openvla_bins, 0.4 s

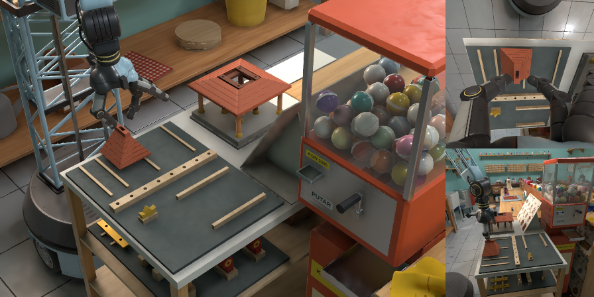R -265 -84 1821, 8 76 65, 77 -46 44, 31, tips 0 -28 176, 30 125 157, 0 26 178, -30 124 157. Camera 2041, -2 -79 -62

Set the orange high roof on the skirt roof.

127 151 141 128 127 127 43 128 130 128 128 128 129 128 125 127 128 128 129
